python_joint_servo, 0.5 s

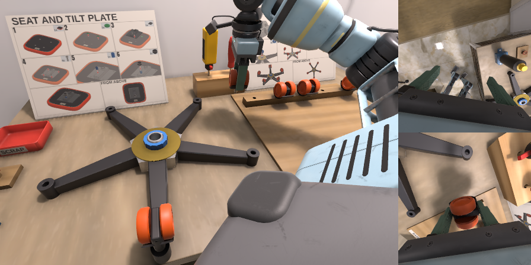R joints -22 96 78 98 94 -110 -22, 433 -541 123, 2 -4 -100, 60 -80 4, 57. L joints 160 43 -90 86 -64 115 -105, 502 265 275, 0 0 -100, 44 -90 1, 110. Torso joints 273. Base. Head -52 40. Camera 206 -67 363, 47 -60 -65, -79 -62 0
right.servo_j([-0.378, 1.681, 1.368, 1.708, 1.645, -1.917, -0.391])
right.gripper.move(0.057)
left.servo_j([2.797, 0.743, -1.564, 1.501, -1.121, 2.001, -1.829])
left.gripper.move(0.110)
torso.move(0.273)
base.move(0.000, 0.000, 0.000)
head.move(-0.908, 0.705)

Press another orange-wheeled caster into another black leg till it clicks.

right.servo_j([-0.541, 1.995, 1.369, 1.449, 1.718, -1.766, 0.001])
right.gripper.move(0.047)
left.servo_j([2.796, 0.744, -1.564, 1.504, -1.120, 2.000, -1.829])
